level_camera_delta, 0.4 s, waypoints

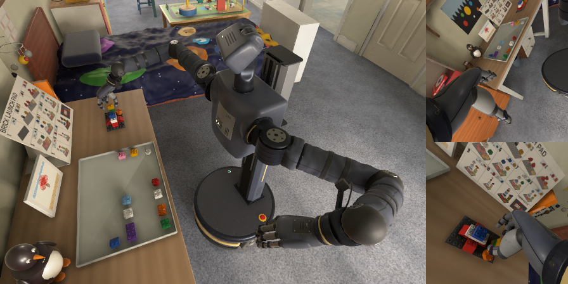R -551 811 987, 0 100 0, -93 0 -36, 31, tips 15 15 124, 15 78 125, 6 44 74, -10 40 65, -22 39 58. L 194 618 222, 0 100 0, 96 0 -27, 96, tips 15 12 123, 21 -106 124, 4 -106 125, -13 -107 122, -28 -104 102. Base. Camera 902, 1 74 67, 100 -2 0

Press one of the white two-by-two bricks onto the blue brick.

R553500361500499499499t500500500i500500500m500500500r500500501l500500500 L500500500 B500500500
